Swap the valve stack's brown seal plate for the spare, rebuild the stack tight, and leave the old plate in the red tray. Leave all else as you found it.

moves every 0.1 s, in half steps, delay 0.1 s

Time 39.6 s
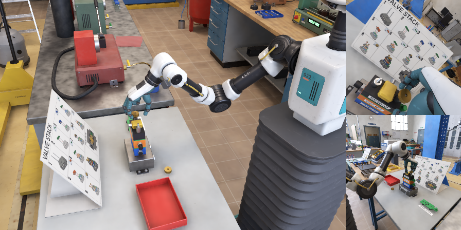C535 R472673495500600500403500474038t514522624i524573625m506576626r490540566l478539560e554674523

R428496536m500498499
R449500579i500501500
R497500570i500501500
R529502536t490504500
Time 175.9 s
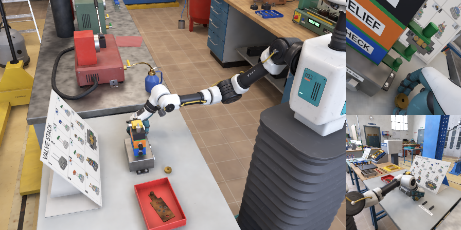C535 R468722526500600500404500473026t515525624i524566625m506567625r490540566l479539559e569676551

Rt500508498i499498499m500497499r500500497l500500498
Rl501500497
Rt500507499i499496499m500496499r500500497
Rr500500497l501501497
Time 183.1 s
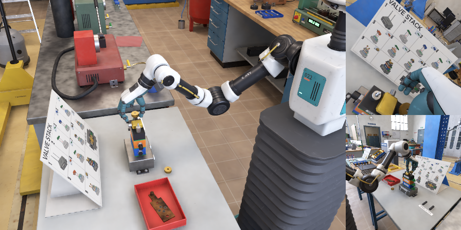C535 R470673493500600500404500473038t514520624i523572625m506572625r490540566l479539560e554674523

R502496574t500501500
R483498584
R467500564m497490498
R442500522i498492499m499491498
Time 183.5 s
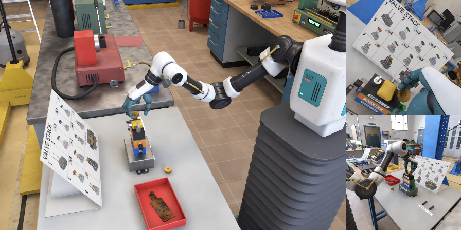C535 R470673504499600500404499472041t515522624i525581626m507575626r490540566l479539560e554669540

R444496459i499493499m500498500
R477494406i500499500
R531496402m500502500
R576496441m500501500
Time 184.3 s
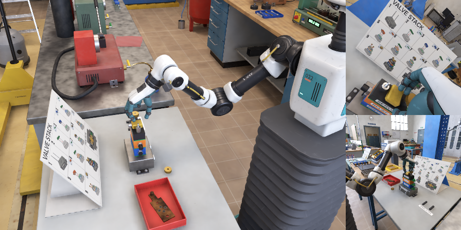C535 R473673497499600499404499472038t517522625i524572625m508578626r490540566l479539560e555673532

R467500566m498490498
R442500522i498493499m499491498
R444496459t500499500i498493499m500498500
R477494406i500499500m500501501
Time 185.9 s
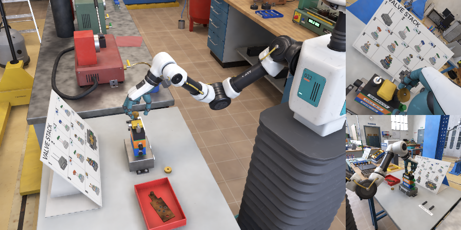C535 R472673500499600499404499473042t515521624i525576626m506581627r490540566l479539560e555672534

R488498554i498493499m499481495
R458498537i497490499m499482495
R438498494i497486498m500497499
R455498432i500496499m501507502
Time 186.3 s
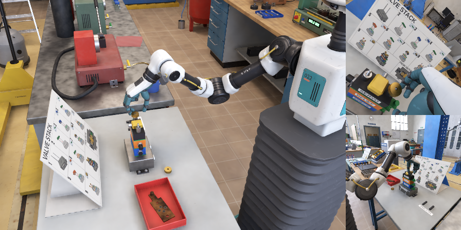C535 R467673507500600499404500473030t515521624i523570625m505562622r490540566l479539560e551668536

R500498397i501502500m501510503
R556496421i502505501
R583496464t512509501m500504501
R561498526t506508500
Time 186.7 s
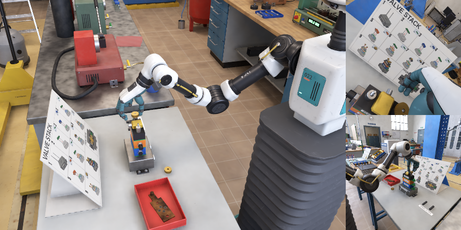C535 R468673494500600500404500473039t513518624i524571625m506571625r490540566l479539560e553673522

R522498562t501502500
R489496577
R475498580m498494499
R455500545m498488498
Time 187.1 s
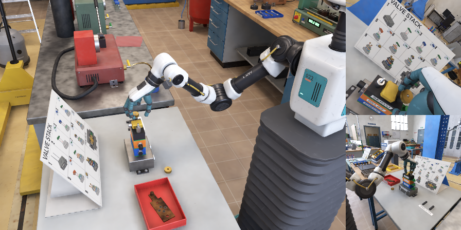C535 R471673502499600499404499472042t516522624i526579626m507579626r490540566l479539560e554670538

R438498496i497491499m499496499
R457494431
R501494397i500499500m500501500
R556496421
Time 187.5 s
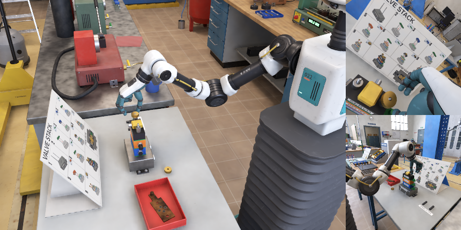C535 R462674501500600500404500473039t508518624i523572625m506571625r490540566l479539560e550669525

R585496464t513508501
R560498524t507508500
R521498561t501502500
R489496579
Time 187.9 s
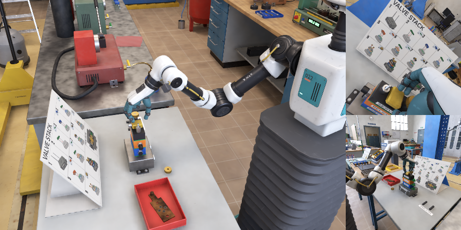C535 R473674496499600500404499473036t516522625i524572625m507574625r490540566l479539560e555673530

R476498582
R453498546m498488498
R438498494i497491499m500496499
R459494430m500499500
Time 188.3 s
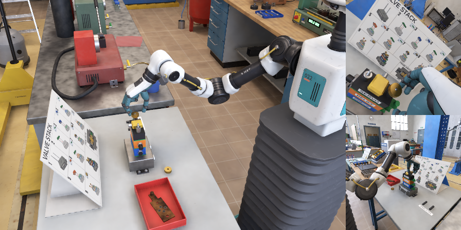C535 R466674507500600499404500473036t515522624i524573625m506572625r490540566l479539560e551668536

R501496397m500501501
R556496421i500501500
R582496462t513508500i500501500m500501500
R560496524t507508500
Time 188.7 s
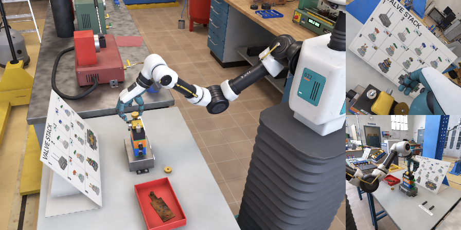C535 R468674494500600500404500473039t513518625i523572625m506572626r490540566l479539560e553673522

R521498561t502502500
R489496579t499500500
R477498581m498494499
R455498545m498489498
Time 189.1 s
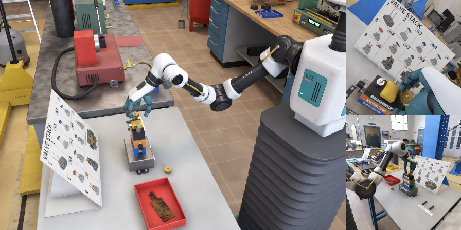C535 R471673502499600499404499472042t516522624i525579626m507579626r490540566l479539560e554670539

R438498494i498490499m500496499
R458496428i500496500m500499500
R501496397i500499500m501501500
R556496421t501500500
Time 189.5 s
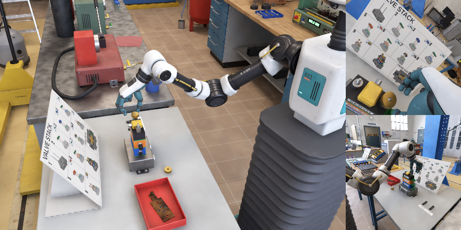C535 R462674501500600500404500473038t507518624i524571625m506571625r490540566l479539560e550669525

R583494464t514508501i500501500
R562496523t508509500
R524498557t502502500
R498498550
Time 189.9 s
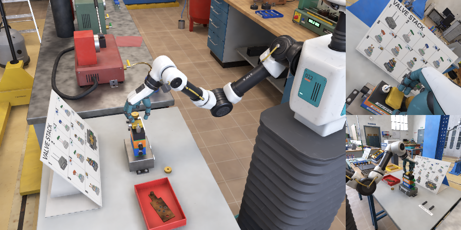C535 R473674496499600500404499473036t516522624i524572625m507574625r490540566l479539560e555674529

Rt499499500
Rm497488498
R508498505t499500500m497487498
Ri499497500m498486498
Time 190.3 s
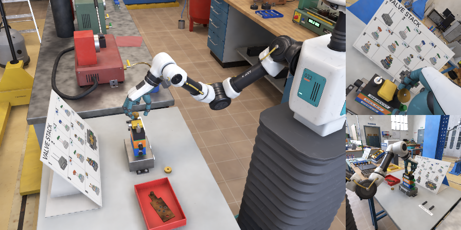C535 R472674500499600499404499472042t516521624i525575625m507581626r490540566l479539560e555672534

R508498505i499496500m499484497
Ri498495500m499483497
Ri498494500m499481496
Ri498493499m500480495
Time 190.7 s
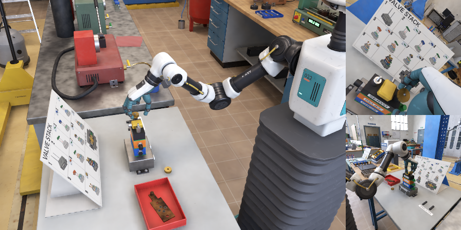C535 R471673500499600499404499473042t515521624i524576626m505580627r490540566l479539560e555672534

Ri498492499m500480494
Ri498491499m500479494
R509498518i498491498m500478493
R502500544m500478493
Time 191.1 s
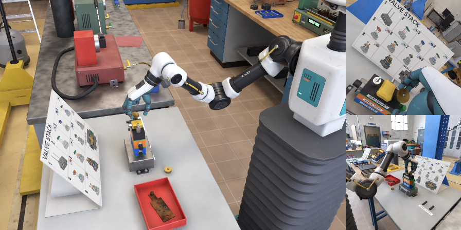C535 R471673500499600499404499473040t515521624i524575626m505578627r490540566l479539560e555672535

R481500550i498490498m501477492
R449498524i498486498
R443496468i499487498m501505502
R470496411i501501500m500514505
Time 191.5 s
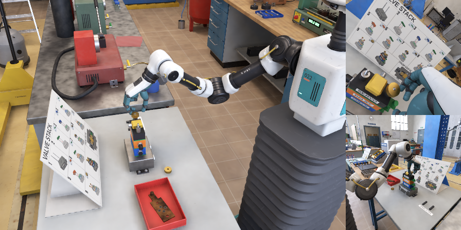C535 R465674507500600499404500473025t515521624i522566624m506555619r490540566l479539560e551668534

R523500402i501506501m500515505
R571498434i501507501m500510503
R580496485t517510501
R546496538t506505500
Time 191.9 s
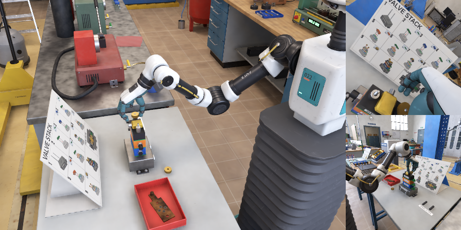C535 R470674494500600500404500473037t513519624i523571625m506572625r490540566l479539560e554674523

R511496556t501501500
R495498543
Rm497494499
Rm496489498
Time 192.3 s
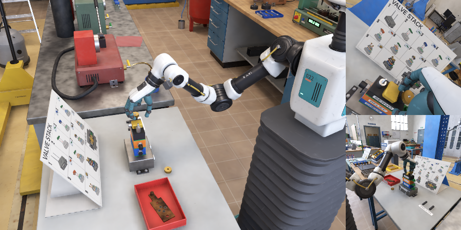C535 R472674499499600499404499472040t516522624i524572625m509582627r490540566l479539560e555672534

Rm497487497
R508496510i499498500m497485497
R501496532m498484496
R491496555i498496500m499482496
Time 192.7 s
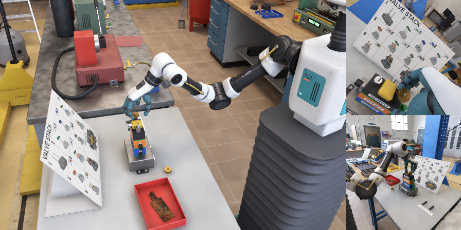C535 R472674500500600499404499472042t516521624i525575626m506581627r490540566l479539560e555672536

R461498543i497494500m500482495
R437498503i496487499m500493498
R452496437i499494499m501505502
R493496398i501500500m501509503
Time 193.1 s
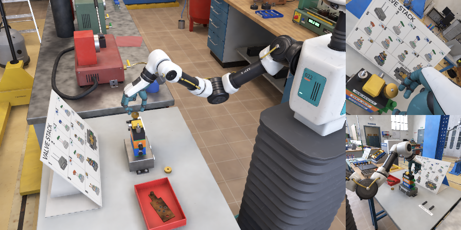C535 R464674506500600499404500473030t515521624i523570625m505563622r490540566l479539560e550668531

R551496414
R582494458t511507500i501503500
R566496516t509510500
R526498558t502503500i500501500
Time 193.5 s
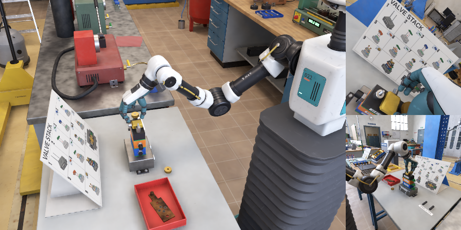C535 R472674494500600500404500473036t515520624i524572625m506572625r490540566l479539560e555674525

R491498578
R478498583t499499500
R455498551t499499500m497488498
R437496503i497491499
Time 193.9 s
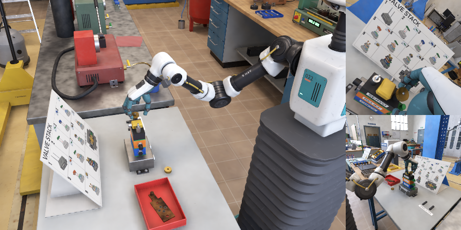C535 R470674506500600500404500472040t516522624i525579626m506574626r490540566l479539560e554669540

R454494436m500499500
R492494394i500499500
R515496411
R515494445t513506501m500501500
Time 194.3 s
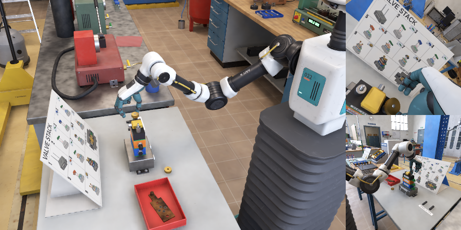C535 R463674498501600501404501473046t500511623i524572625m506572625r490540566l479539560e550670521

Rt514516500
Rt504507500
R501498502t500501500
Rt498499500
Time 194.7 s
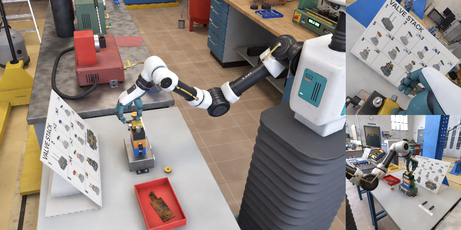C535 R464674492500600500404500473034t517523624i524572626m506572625r490540566l479539560e550670519

hold
R506496498
hold
R504496500
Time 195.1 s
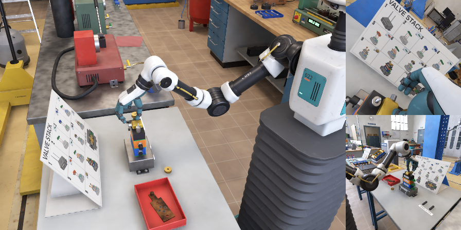C535 R464674493500600500404500473035t516522624i524572626m506572625r490540566l479539560e550670519

hold
hold
hold
R519494506t499496500i500504500m500504500
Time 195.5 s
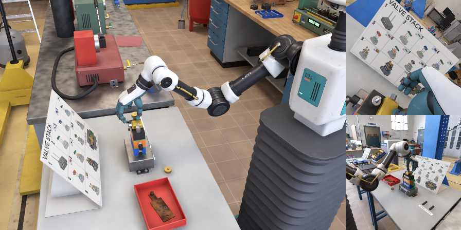C535 R464674493500600500404500473035t516522624i524572626m506572625r490540566l479539560e550670519

R532486511
R537462503500498500500
R532442483500492500500t500498500
R535450446500482500500
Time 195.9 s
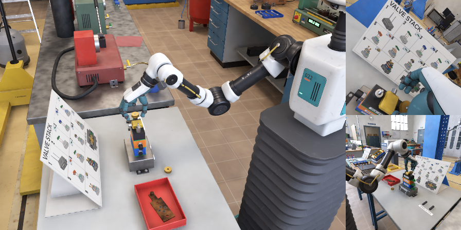C535 R470669494500600500404500472043t515518624i524576626m506576625r490540566l479539560e551671521

R544474413502472499500
R551496393502466499500
R556508393500464500500
R562532415500466500500
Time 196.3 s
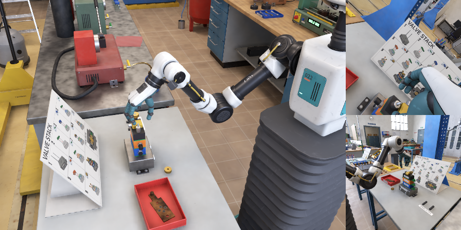C535 R478666476500600500412500453044t515518624i524576626m506576625r490540566l479539560e553672506

R565560441499468498500
R562584472499472498500
R558598495499476498500
R553604510500480500500
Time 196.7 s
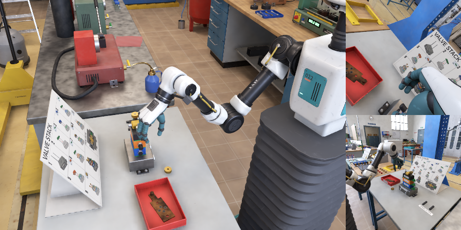C535 R489681469500600500422500437044t515518624i524576626m506576625r490540566l479539560e565681504

R552604512498482501500
R551602511498484501500
R549596511500484500500
R540574509500488500500
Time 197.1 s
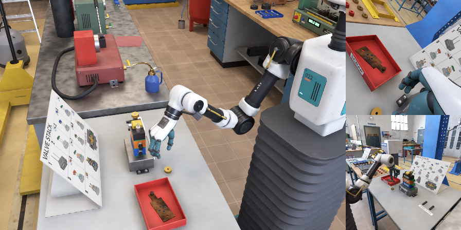C535 R498700471500600500429500429044t515517624i524576626m506576625r490540566l479539560e579689514

R528554506500490500500
R516528503
hold
hold
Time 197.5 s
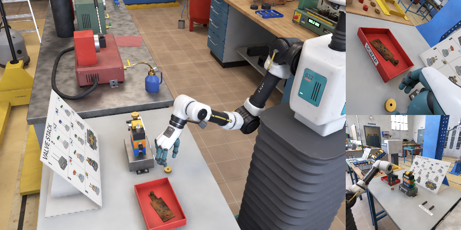C535 R502708472500600500433500426044t515517624i524576626m506576625r490540566l479539560e584691517

hold
hold
hold
R501496497
hold
R501498497
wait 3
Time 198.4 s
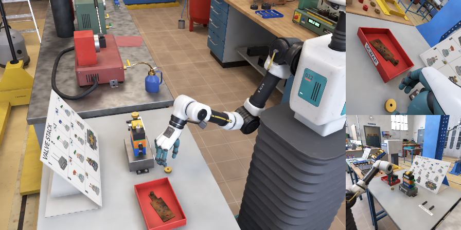C535 R502708472500600500433500426044t515517624i524576626m506576625r490540566l479539560e584691517

R502514499
R502532499
R502552499
R502556499
R502550499
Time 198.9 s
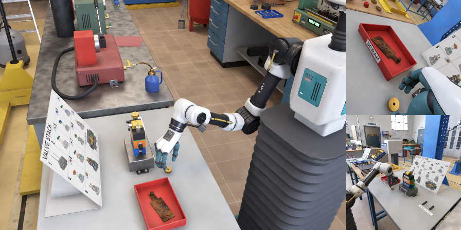C535 R502715472500600500433500426044t515517624i524576626m506576625r490540566l479539560e587692517

R502538499
R502522499
hold
hold
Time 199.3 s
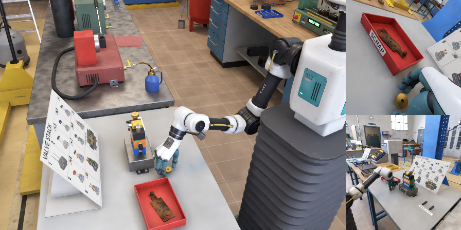C535 R502722472500600500433500426044t515517624i524576626m506576625r490540566l479539560e588692518

hold
Rt500512500i500488500m500488500
Rt500504500i500497500m500498500r500500499
Rt501509499i499495499m500496499r500500497l500500498
Rt501509498i499495498m500496498
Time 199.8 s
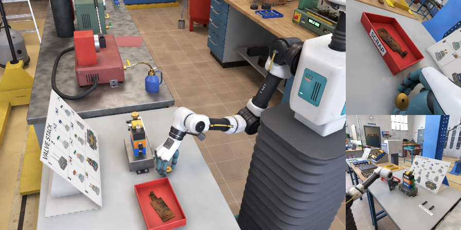C535 R502722472500600500433500426031t515524624i524570626m506571625r490540566l479539560e589692518

Ri500494499m500494499r500500497l501500497
Rr500500497l501501497
R502490499i500498500
R502476499t500505499m500496499r500500497l500500498
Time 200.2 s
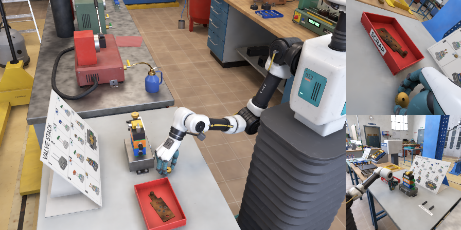C535 R502722472500600500433500426024t516528623i524566625m506569625r490540562l479540556e588692518

R502456499t500506499r500500497l500500498
R501432497i500498500l500500498
R501410497r500501497l500501498
R502392499
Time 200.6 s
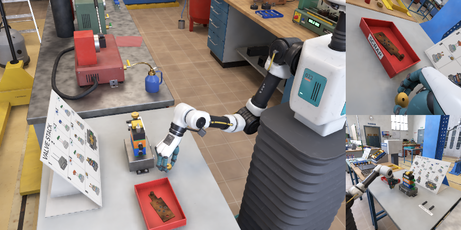C535 R502713472500600500432500426024t516529624i524566625m506569625r490540559l479540553e585692517

R502380499t500507499i499497500m500495499l500501498
R502376499
R501376497i499496499r500501499
R500376500
